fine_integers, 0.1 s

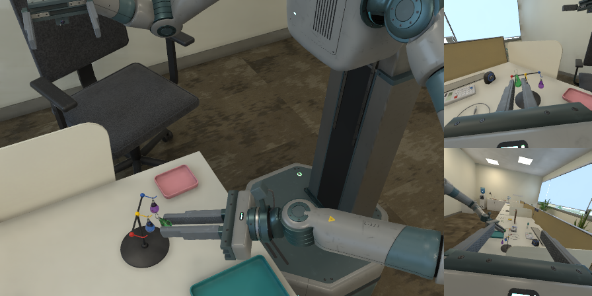R 648 -206 1089, 11 99 -7, 99 -11 1, 128. L 595 221 872, 80 -56 -21, -56 -83 2, 19. Camera 724 725 1582, -32 -64 -70, -89 45 -1
64771,-20565,108879,-13411,-12116,-12579,12800,59492,22111,87184,20852,-6241,16802,1874

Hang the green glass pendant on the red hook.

64788,-20554,108838,-13409,-12113,-12586,12800,60620,23519,85067,20831,-6137,16925,1305
